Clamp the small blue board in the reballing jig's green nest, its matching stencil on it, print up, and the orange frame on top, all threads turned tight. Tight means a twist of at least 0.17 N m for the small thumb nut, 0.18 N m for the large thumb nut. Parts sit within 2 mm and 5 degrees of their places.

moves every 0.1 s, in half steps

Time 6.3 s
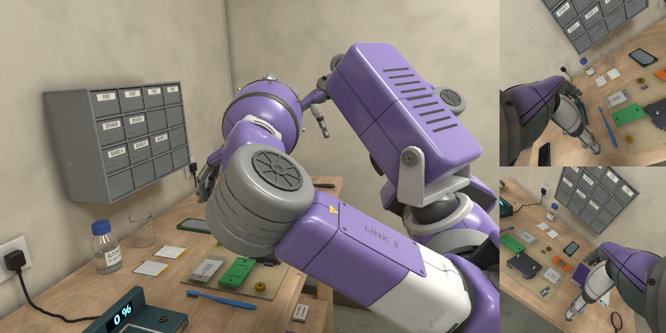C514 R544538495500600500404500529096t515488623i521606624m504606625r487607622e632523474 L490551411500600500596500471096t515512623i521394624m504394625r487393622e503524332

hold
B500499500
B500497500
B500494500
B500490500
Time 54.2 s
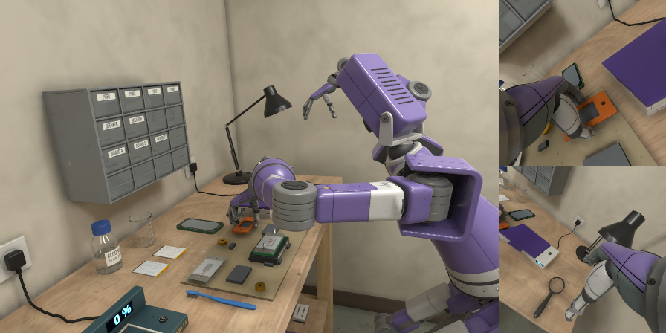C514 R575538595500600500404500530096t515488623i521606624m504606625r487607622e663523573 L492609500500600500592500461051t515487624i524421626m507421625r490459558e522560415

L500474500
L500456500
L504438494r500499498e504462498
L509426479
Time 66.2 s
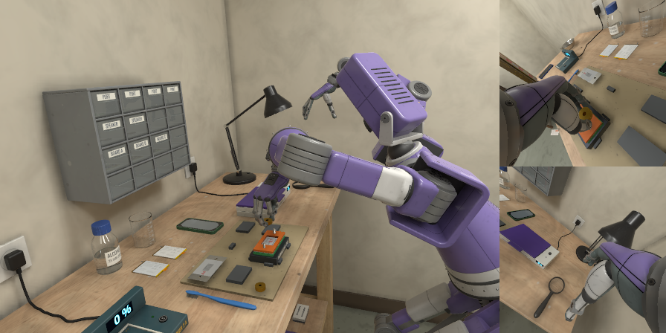C514 R576538595500600500404500530096t515488623i521606624m504606625r487607622e663523573 L511593469499600500567501574023t515473624i524435626m506435625r490457556e529534414

L526502494500454498500e512468529
L510502497500434498500e511468543
L500502500500424500500e507478546
L498502502500420500500e511476545
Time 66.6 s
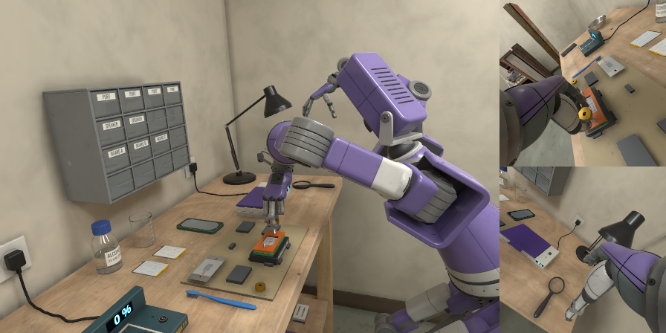C514 R575538595500600500404500530096t515488623i521606624m504606625r487607622e663523573 L514593468500600500530500595023t515473624i524435626m506435625r490457556e531528422

L500502500500422498500e526458552
L502500500500428498500e551430567
L500504500500454500500e544444555
L498510500500482502500
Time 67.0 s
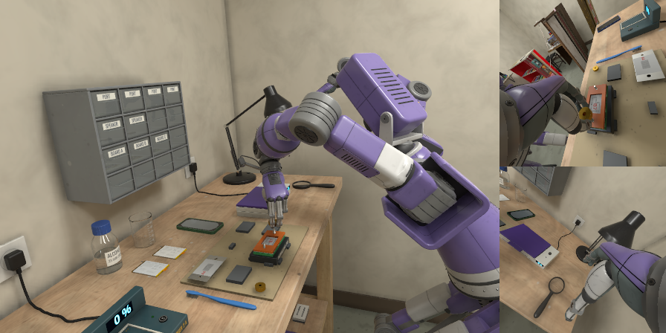C514 R575538595500600500404500530096t515488623i521606624m504606625r487607622e663523573 L514594468500600500483500599023t515473624i524435626m506435625r490457556e539517434

L500512498
hold
hold
hold
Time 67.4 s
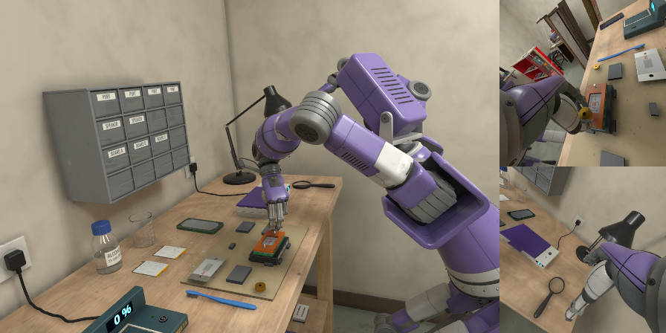C514 R575538595500600500404500530096t515488623i521606624m504606625r487607622e663523573 L514595468500600500480500598023t515473624i524435626m506435625r490457556e539517434

hold
hold
L500502504
L502504506e505496512
L502506504
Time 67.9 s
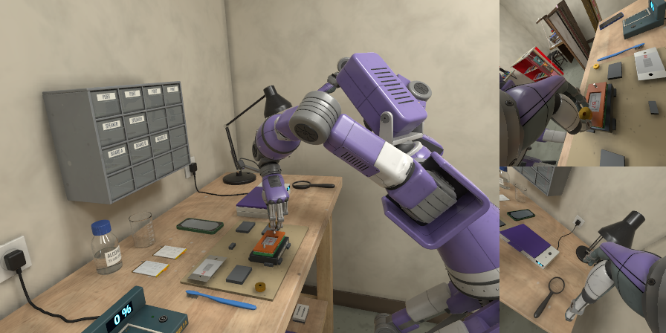C514 R575538595500600500404500530096t515488623i521606624m504606625r487607622e663523573 L514596469500600500480500598023t515473624i524435626m506435625r490457556e539517435

L500506502
L500506500
L500506500
hold
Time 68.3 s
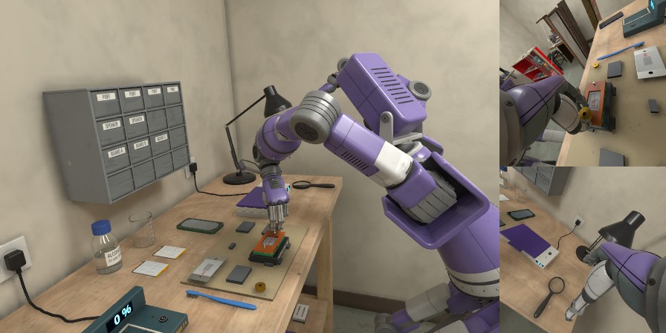C514 R575538595500600500404500530096t515488623i521606624m504606625r487607622e663523574 L514597469500600500480500598023t515473624i524435626m506435625r490457556e539517436

hold
L500500500
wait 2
L500502500t503488497m499506497
L500506500
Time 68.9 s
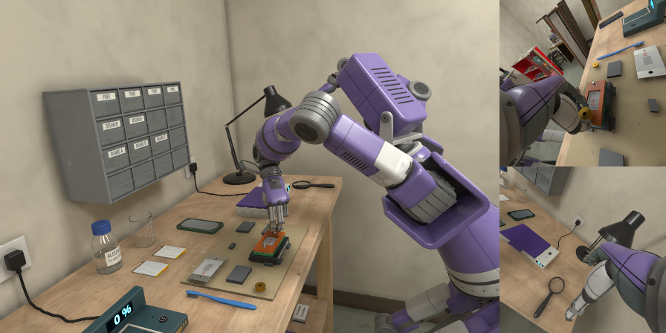C514 R575538595500600500404500530096t515488623i521606624m504606625r487607622e663523574 L514597469500600500480500598023t515473624i524435626m506436625r490457556e539518436

L500508500e502498506
L500508500500508500500t501488497m500504498e502498502
L502506500500546500500e486512473
L500504500500586500500e472528442
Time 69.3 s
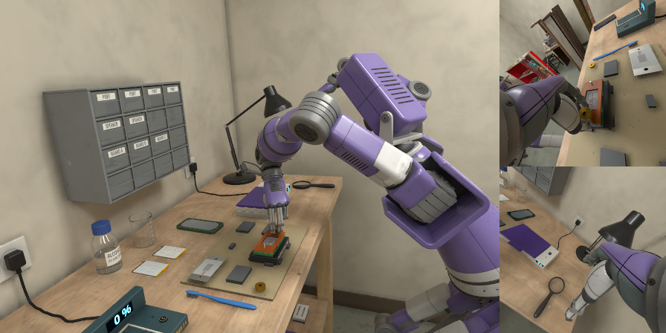C514 R576538595500600500404500530096t515488623i521606624m504606625r487607622e663523574 L514599469500600500486500599022t517473624i524435626m506436624r490457556e538518434

L500502498500606500500e471536426
L500502498500612500500t499489497m500504499e476536419
L500502500500612500500e484534415
L500502500502610500500e489540405
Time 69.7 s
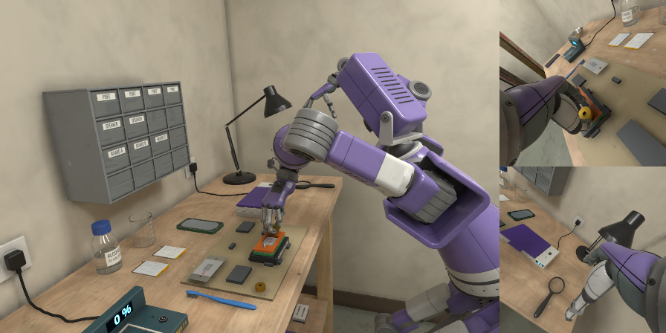C514 R576538595500600500404500530096t515488623i521606624m504606625r487607622e663523574 L514599469500600500567500574022t516473624i524435626m506436625r490457556e533525418

L500502500502612498500e492558390
L500502500500612500500e498576384
L500502500500612500500
L500502498500610500500
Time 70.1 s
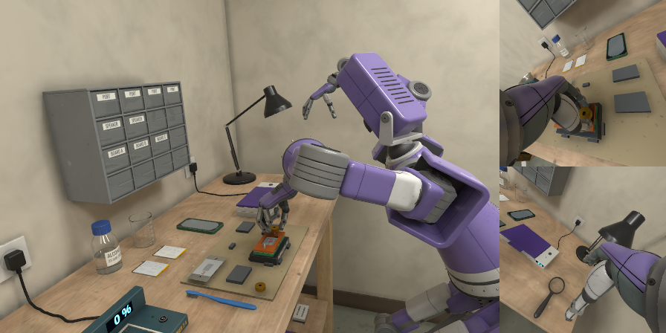C514 R575538595500600500404500530096t515488623i521606624m504606625r487607622e663523574 L514599469500600500600500501022t516473624i524435626m506436625r490457556e533539395

L500502498502610500500
L500502498502608500500t499489498e544544415
L500502498502602500500
L500502500500596500500
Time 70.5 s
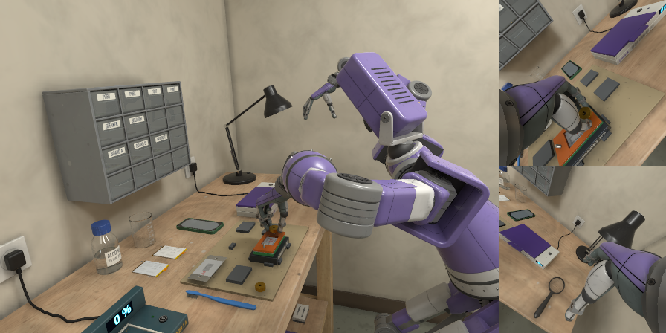C514 R576538595500600500404500530096t515488623i521606624m504606625r487607622e663523574 L514599469500600500571500430022t515473624i524435626m506435625r490457556e542548377

L500502500500590500500
L498502500502588498500
L498502498502592498500e479546513
L498502498500598498500
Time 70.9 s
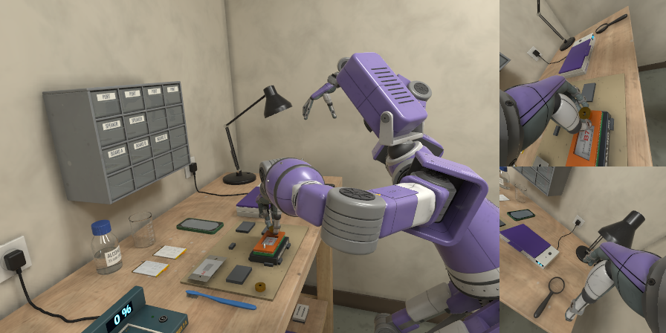C514 R576538595500600500404500530096t515488623i521606624m504606625r487607622e663523574 L514599469500600500521500402022t515473624i524435626m506435625r490457556e541554376

L498502500500604498500
L498502500500608500500
L500502500500612500500e450508582
L500502502500610498500
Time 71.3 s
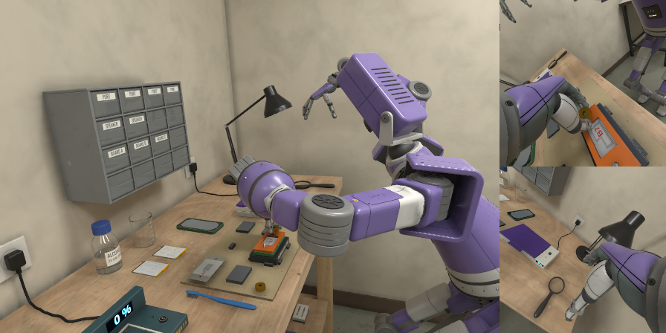C514 R576538595500600500404500530096t515488623i521606624m504606625r487607622e663523573 L514599469499600500438500421022t515472624i524435626m506435625r490457556e531559389

L500502502498610498500e458498595
L500502502498612500500e465492599
L500500502498612500500e474488594
L500502502498612500500e484466585
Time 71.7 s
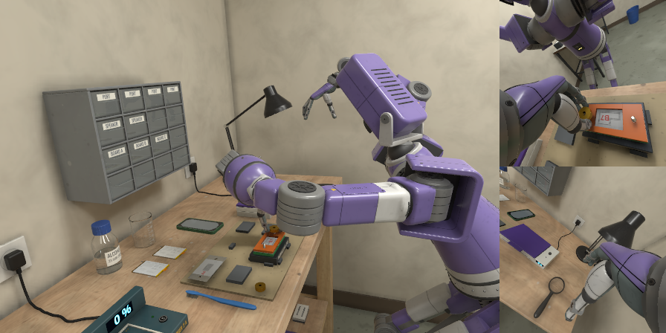C514 R575538595500600500404500530096t515488623i521606624m504606625r487607622e663523573 L514599469500600501400500491022t515473625i524435626m506435625r490457556e524558408

L500502502498610500500e497438578
L502500502500610502500e507424568
L502500500500610502500t500492498i499506498m501504499e516418559
L502502500498610502500t500497499i500502499m500501499e515440545
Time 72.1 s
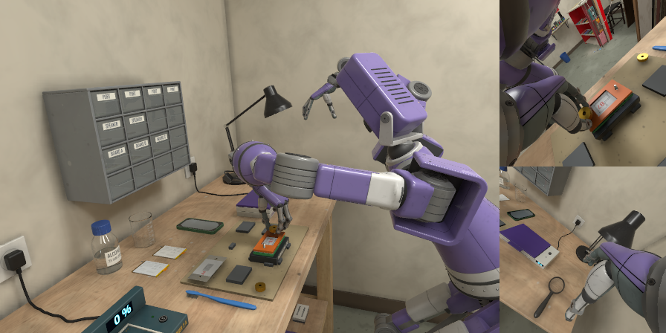C514 R575538595500600500404500530096t515488623i521606624m504606625r487607622e663523574 L514599469500600501425499566022t515473625i524435626m506436625r490457556e525544422

L500500500498604500500t499500500i500499500m500499500e510468525
L500500500498528500500t499501500i500499500m499498500
L500500500498444502500t499502500i500498500m500498500e500502494
L500502500500398502500t500502500i500498500m500497500
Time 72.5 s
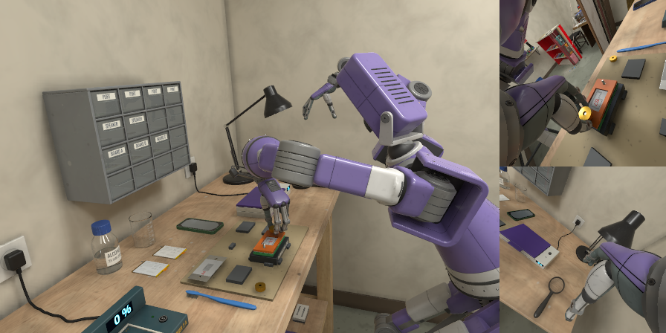C514 R576538595500600500404500530096t515488623i521606624m504606625r487607622e663523574 L514599469500600500441500581027t515475625i524433626m505434625r490457556e526540425

L500500500500388500500t500504500i499494500m500495500r500500501e500506464
L500500498500388498500t500504500r500501505
L498498498500386500500m500497501e509498433
L498500498500386500500t500501500i500499500r500501505e512508417
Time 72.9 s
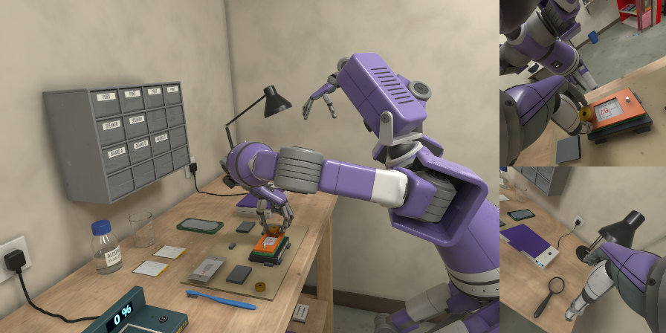C514 R575538595500600500404500530096t515488623i521606624m504606625r487607622e663523574 L514599469500600500401500511036t515479625i523427626m506429625r490458560e526542415

L500498500500388500500m501499500r500501505e515526403
L500498498502388500500r500501505
L500500498502388500500r500501504e533522397
L500500500500388502500
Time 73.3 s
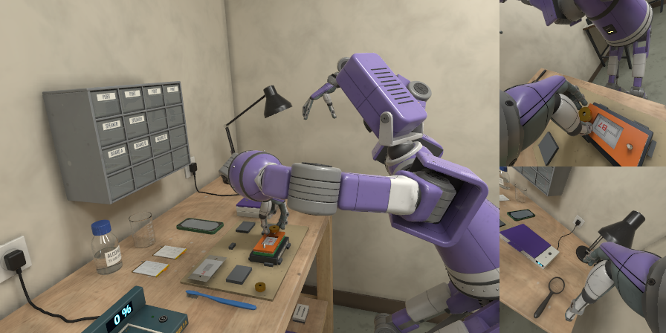C514 R575538595500600500404500530096t515488623i521606624m504606625r487607622e663523574 L514599469500600499426500433036t515479625i524427626m506428625r490459565e531546394

L502500500500390502500
L502500500502392502500e549502424
L502498500502400502500
L500498500502408500500
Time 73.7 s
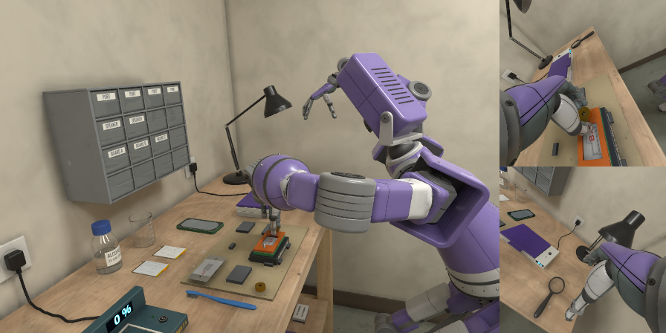C514 R575538595500600500404500530096t515488623i521606624m504606625r487607622e663523574 L514599469500600499495499400036t515479625i524427626m507428625r490460566e541546379

L502498500502414500500
L502500500500418500500e513496487
L502500500500418500500e498514496
L498500500500414500500e481522513
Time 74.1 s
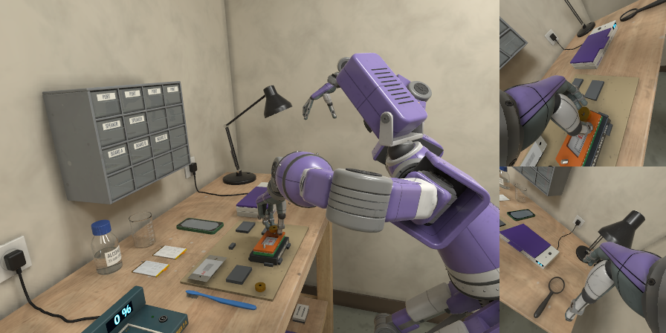C514 R576538595500600500404500530096t515488623i521606624m504606625r487607622e663523574 L514599469500600499554499416036t515479625i524427626m507428625r490460566e544544376

L498498500500408500500e470512530
L498500502500400500500
L498500502500392502500
L498500502500386502500e455456603
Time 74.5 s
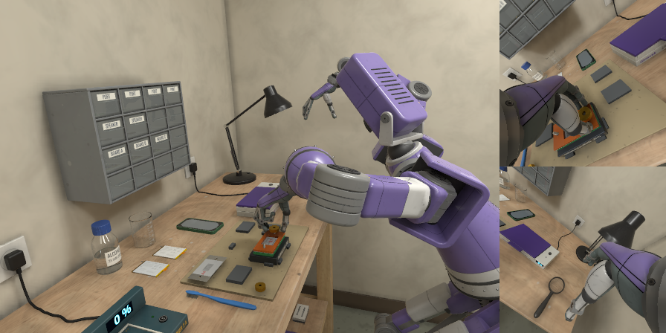C514 R575538595500600500404500530096t515488623i521606624m504606625r487607622e663523574 L514599469501600500596499472036t515479625i524427626m507428625r490460566e536543386

L498500500500384500500
L500500500498384500500e470458616
L502500500498386498500e480466612
L500500500498386498500e487476599
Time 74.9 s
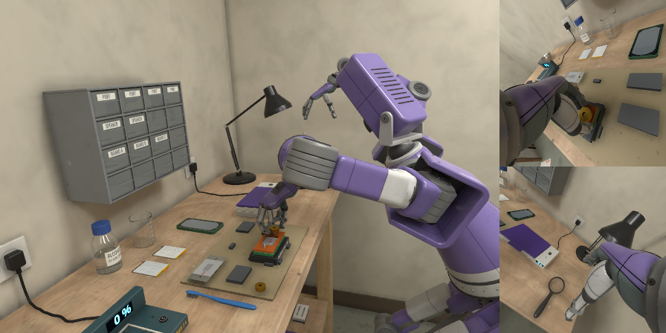C514 R575538595500600500404500530096t515488623i521606624m504606625r487607622e663523573 L514599469500600501585499553036t515479625i524427626m507428625r490460566e530535409

L500500500498386498500t500495500i500505500m500504500e496476588
L500500500496388498500t500489500i500511500m500509500e507468578
L500498500498400500500t500497499i500502499m500501500e508476560
L500498500498444502500t501494498i500503498m500502499r500500499
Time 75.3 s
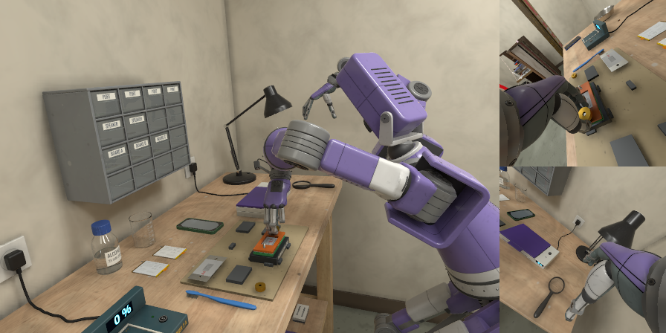C514 R576538595500600500404500530096t515488623i521606624m504606625r487607622e663523574 L514599469500600500521500598025t514474625i524433626m507433625r490460566e530530425

L500500498500480500500t502490497i499504498m500503498r500500497
Lt502488497i499505499
Lr500500497
L500500500500516500500r500500497
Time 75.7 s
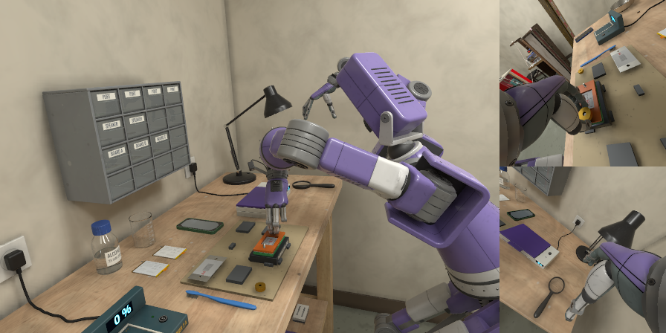C514 R575538595500600500404500530096t515488623i521606624m504606625r487607622e663523574 L514599469500600500512500599024t515473624i523434625m507434624r490460563e530530426

L500500500500558500500
L500500498500596500500r500500497e509488455
L500500498500608500500t500490498
L498500498502610500500r500499497
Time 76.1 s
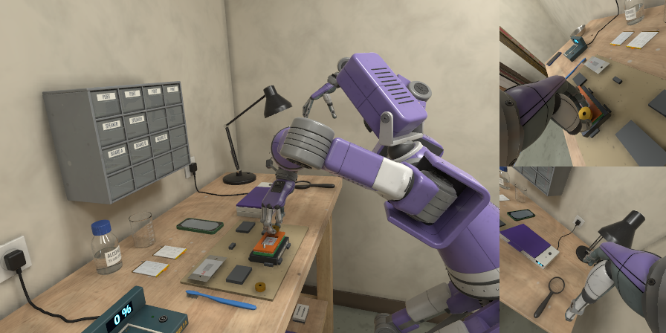C514 R576538595500600500404500530096t515488623i521606624m504606625r487607622e663523574 L514599469500600499564500577024t515473624i523434625m507434624r490460560e532529418

L498500500502614500500e505530399
L500500500502614500500e504560387
L500500500500616500500r500499498e510582379
L500500500500610500500
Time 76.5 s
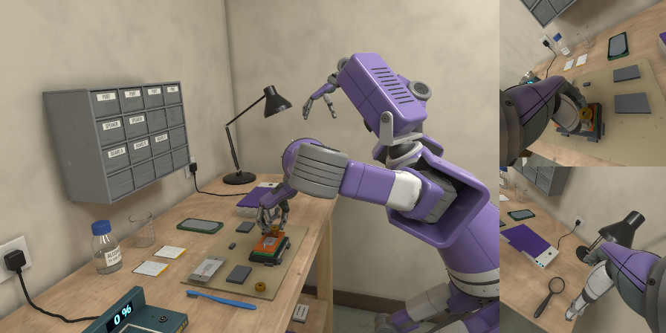C514 R575538595500600500404500530096t515488623i521606624m504606625r487607622e663523574 L514599469501600500599499514024t515472624i523434625m507433624r490459558e533539395

L500502500502614500500
L500502500502610500500
L498500500502604500500e538534437
L500500500500598500500
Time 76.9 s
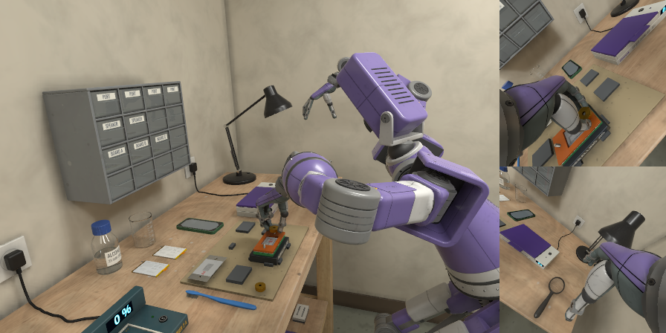C514 R575538595500600500404500530096t515488623i521606624m504606625r487607622e663523574 L514599469501600500572499431024t514472624i523433625m507433624r490458556e541550377

L500500500500596500500
L500500500502594500500
L498500502502600500500e477542516
L500500502500606502500
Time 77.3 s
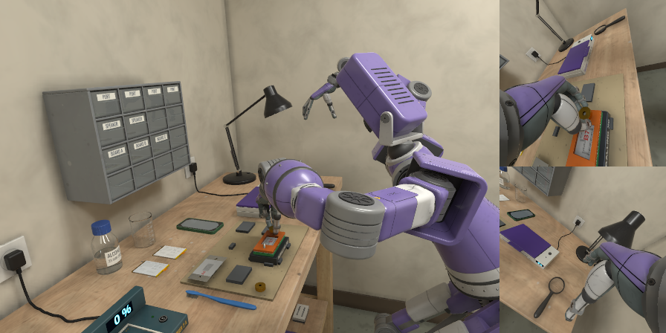C514 R575538595500600500404500530096t515488623i521606624m504606625r487607622e663523574 L514599469501600500520500402024t515472624i523433625m507433624r490458556e540556376

L500502502500612500500i500506499m499504500r500499500
L502500502500612500500
L502500502500614500500
L502502500498614500500e452502596
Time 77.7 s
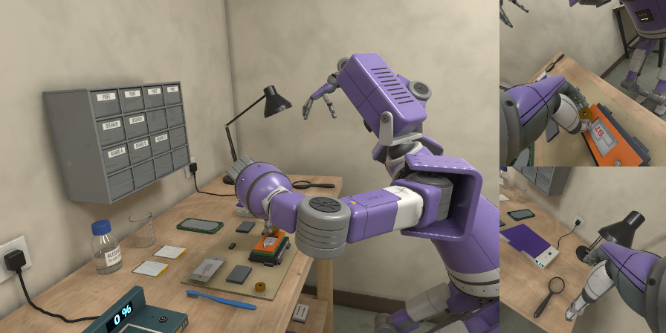C514 R575538595500600500404500530096t515488623i521606624m504606625r487607622e663523574 L514599469500600501434501425023t515472624i524434625m506434625r490457556e530561390

L502502500498616500500e459488601
L502500500498616502500
L502500500498616502500t499489498e476480594
Re500500500 L502502500496616502500e488450587
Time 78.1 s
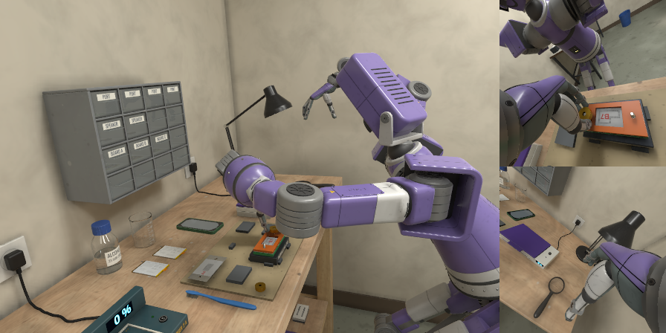C514 R575538595500600500404500530096t515488623i521606624m504606625r487607622e663523574 L514599469500600502401501488023t515473624i524434625m506435625r490457556e524559409

L502500500496616502500e499424578
L502500500496616502500e511414567
L500500498498616502500t499494498i499503499m500501499e516424553
L500500498498614502500t500499500i500501500m500501500e517442537
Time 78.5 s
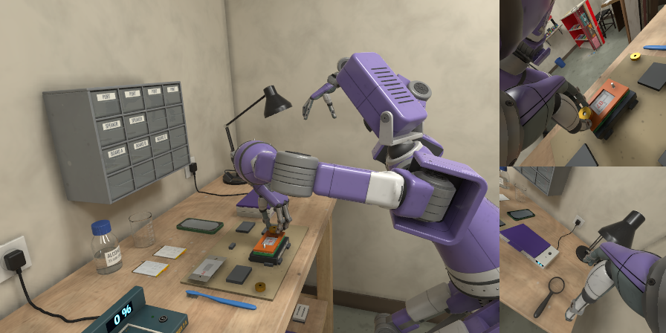C514 R575538595500600500404500530096t515488623i521606624m504606625r487607622e663523574 L514599469501600502432500573023t515472625i524434625m506435625r490457556e525544423

L500500498496574502500t500501500i500499500m500499500
L500500498496486502500t500502500i500499500m500498500e504488504
L498500498498416502500t500502500i500498500m500497500
L498500498498392502500t500503500i500497500m500496500e498508472
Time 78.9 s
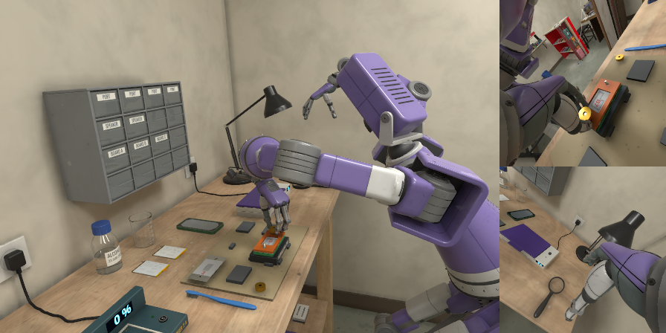C514 R576538595500600500404500530096t515488623i521606624m504606625r487607622e663523574 L514599469500600500433500574028t515475625i524432625m506433625r490457556e526540424

L500500498500388500500t500504500i500496500m500495500r500501503
L500498498500390500500r500502506e504504442
L500500498500388500500m501498500r500503507
L500500500500390500500r500502506e514516411
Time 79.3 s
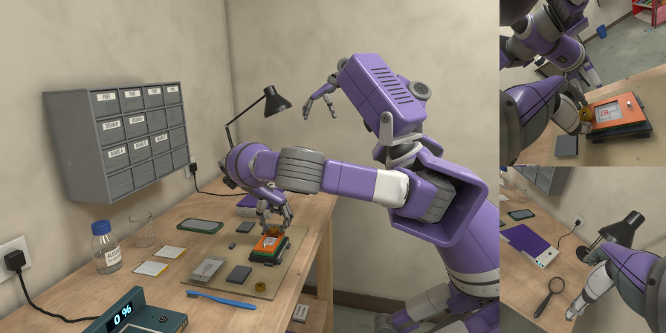C514 R575538595500600500404500530096t515488623i521606624m504606625r487607622e663523574 L514599469500600500400500500035t515479625i524428625m506428625r490459561e527542413

L500500500500388500500r500501504e519526400
L500500498500388500500
L500500498502386500500e539518397
L500498498502388502500r500500501
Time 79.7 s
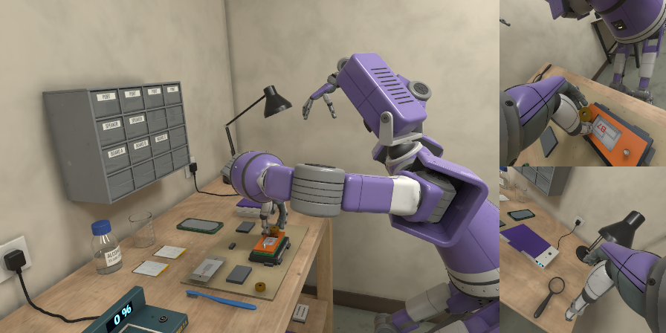C514 R575538595500600500404500530096t515488623i521606624m504606625r487607622e663523574 L514599469500600499433500426036t515479625i524428625m506428625r490460565e532546392

L502500498500392502500e548504418
L502500500500394502500
L500498502502402500500
L502498502502410500500
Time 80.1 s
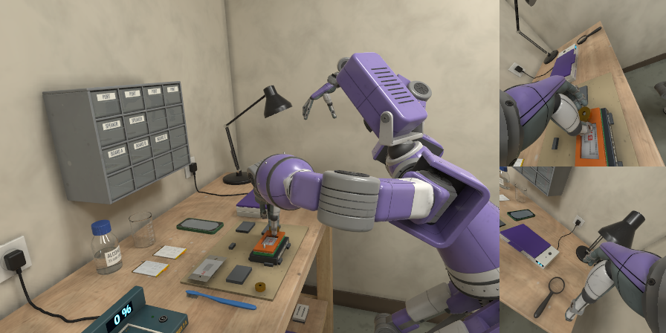C514 R576538595500600500404500530096t515488623i521606624m504606625r487607622e663523574 L514599469500600499504499400036t515479625i524428625m507428625r490460566e542545378

L502500500500418500500e521490481
L502500500500418500500e505510490
L500500500500416500500e490518503
L498500500500412502500e477518518
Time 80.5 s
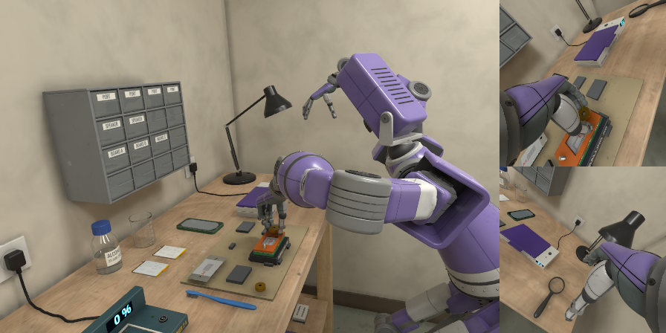C514 R575538595500600500404500530096t515488623i521606624m504606625r487607622e663523574 L514599469501600499561499421036t515479625i524428625m507428625r490460566e543545376

L498500502500406502500
L498500502500392500500
L498498502500386500500
L500498502500388500500
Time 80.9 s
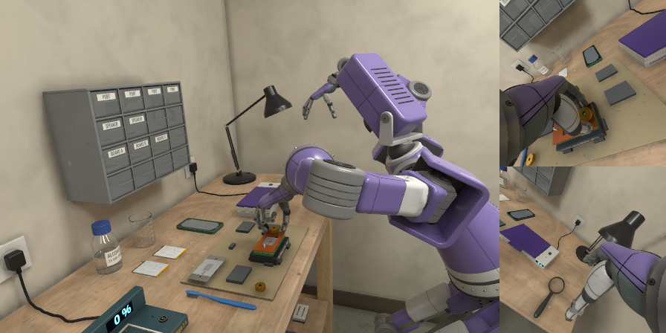C514 R575538595500600500404500530096t515488623i521606624m504606625r487607622e663523574 L514599469501600500596499473036t515479625i524428625m507428625r490460566e535541389

L500500500498388500500e464464613
L500502500498388500500e476462612
L500500500498386500500
L500500500498386498500t500498500i500501500e495472595
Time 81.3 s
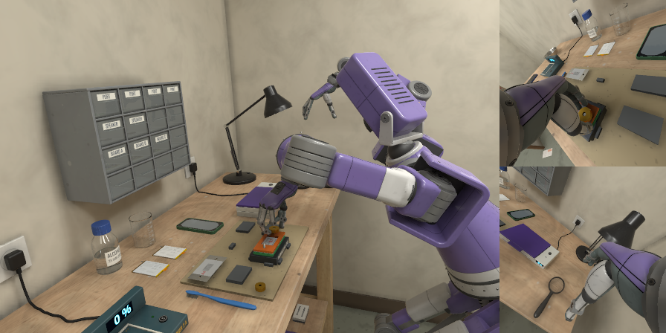C514 R576538595500600500404500530096t515488623i521606624m504606625r487607622e663523574 L514599469500600501579499562036t515479625i524428625m507428625r490460566e529535411

L500502500498386498500t500492500i500507500m500506500e504468584
L500498500498388500500t500488500i500511500m500511500e509472570
L500498500498420500500t500496499i499502500m500502500
L500498500498464500500t501492498i499501499m500501499r500499498
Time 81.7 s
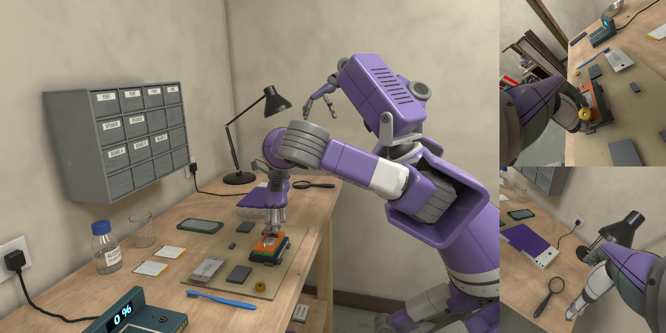C514 R576538595500600500404500530096t515488623i521606624m504606625r487607622e663523573 L514599469500600500520500598024t514474625i524435626m507434626r490460566e530530425

Lt503489496i499503498m499502498r500500497
Lr500500497
L500500498500502500500t502489497i499505499m500504499r500500497
L498500498502534500500r500500497
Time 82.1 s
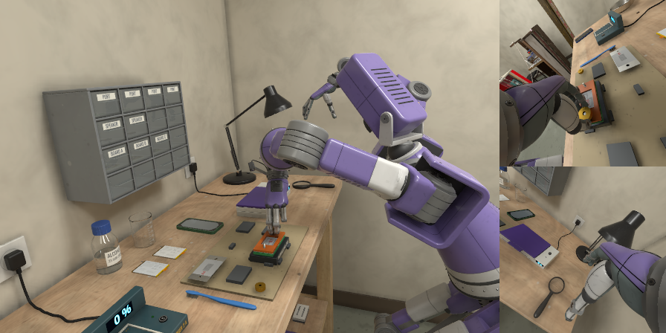C514 R576538595500600500404500530096t515488623i521606624m504606625r487607622e663523574 L514599469500600499512501599023t515472624i524434625m506434624r490460563e530531426

L498500498502578500500r500500497e508486465
L500500498502606500500t501489498r500500497
L498500498500612500500i500505499r500499497
L498500500500614500500r500499497
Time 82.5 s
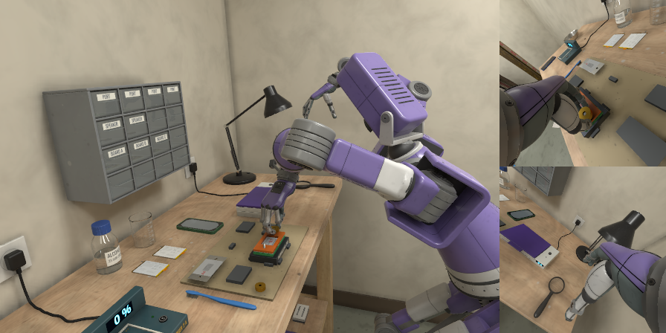C514 R576538595500600500404500530096t515488623i521606624m504606625r487607622e663523574 L514599469501600500572500570023t515473624i523434625m506435624r490459559e532529416

L500500500502616500500e505546393
L500500500502614500500e506574381
L498500500502614500500t500490497r500499499e518582382
L500500500500612500500
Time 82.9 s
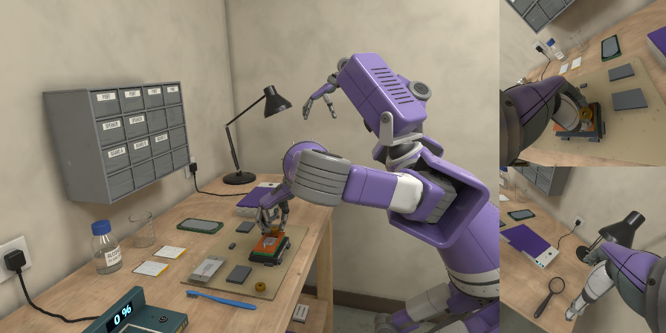C514 R575538595500600500404500530096t515488623i521606624m504606625r487607622e663523574 L514599469501600500600499493023t515472624i524434625m506434624r490458557e534541392

L500500500500612500500
L500500500502608500500e543538425
L500500500502600500500
L500500500502596500500
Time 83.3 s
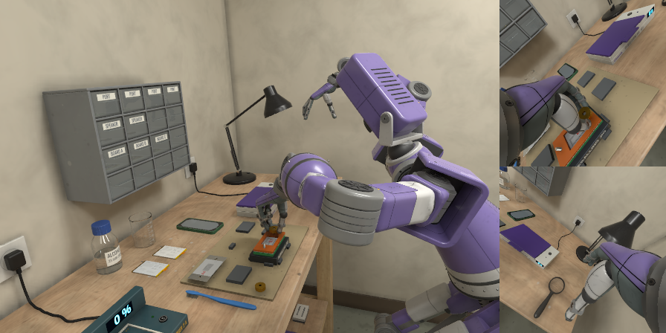C514 R575538595500600500404500530096t515488623i521606624m504606625r487607622e663523574 L514599469501600499566499424023t514472624i524434625m506434625r490458556e542550376

L500500502502592500500
L500500502500592500500
Re502500500 L500500502500600502500e472540526
L500500500500610500500
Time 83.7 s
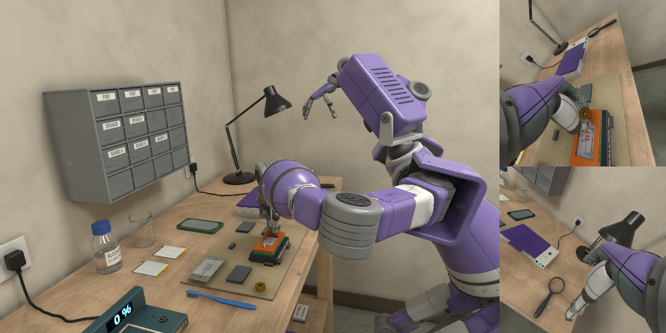C514 R576538595500600500404500530096t515488623i521606624m504606625r487607622e663523574 L514599469500600499501499400023t514472624i524434625m506434625r490458556e539557377

L500500500500612500500
L502500502500614500500
L502500502500612500500e452506588
L502500500500614500500e456494595
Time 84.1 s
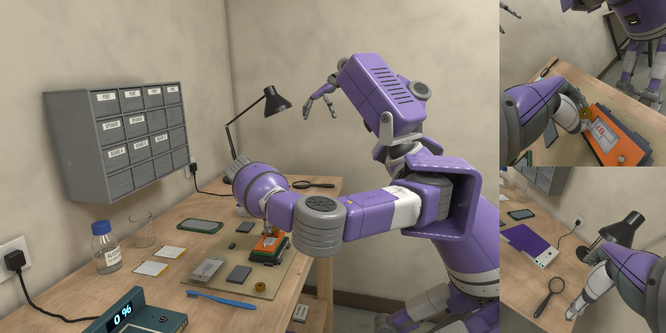C514 R575538595500600500404500530096t515488623i521606624m504606625r487607622e663523574 L514599469500600501427501432023t514472624i524434625m506434625r490458556e529561392

L502500500498612500500
L502500500498614502500e472486594
L502500500498616502500e482462589
Re502498500 L502500500498612502500e493440579
